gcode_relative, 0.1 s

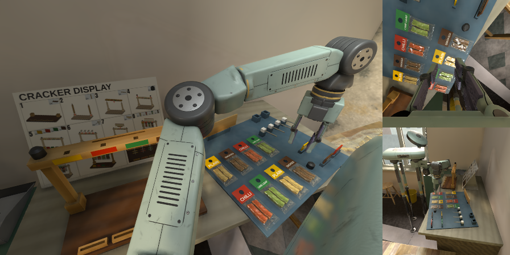R 296 -560 167, 0 1 -100, -98 -22 0, 38. Base. Head -40 36. Camera 223 -56 495, 62 -52 -59, -64 -76 0

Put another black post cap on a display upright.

G91 G1 X-9.0 Y-20.2 Z-8.6 A-0.1 B0.0 C-0.6 S38.0
